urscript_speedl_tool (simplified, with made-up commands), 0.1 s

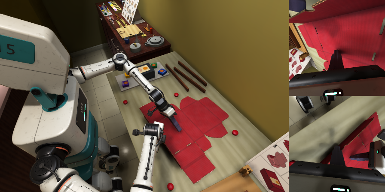R -6 801 392, 9 95 30, 32 -31 90, 0. L 117 856 494, 48 79 -37, -39 57 72, 0. Base. Camera 874, -8 74 67, 99 11 0

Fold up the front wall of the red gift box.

right: speedl(in_tool([-0.064, 0.059, 0.031, -0.31, 0.16, -0.31]), a=5)
right: rq_move(255)
left: speedl(in_tool([0.000, 0.000, 0.000, 0.00, 0.00, 0.00]), a=5)
left: rq_move(255)
set_base([0.000, 0.000, 0.00])
